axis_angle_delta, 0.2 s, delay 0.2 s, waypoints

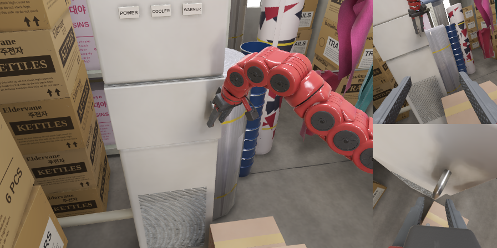R 633 -535 1014, 17 -41 -90, -92 -38 0, 35. L 646 10 931, -14 -99 -7, -96 15 -24, 80. Camera 825 139 1511, -12 -80 -59, -99 15 -1

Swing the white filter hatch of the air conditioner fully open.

right position: 0.6 -1.8 -0.1; rotation: -0.61 -0.40 0.68 0.7; gripper: 3.2
left position: -0.1 0.0 -0.1; rotation: -0.55 -0.82 -0.15 0.1
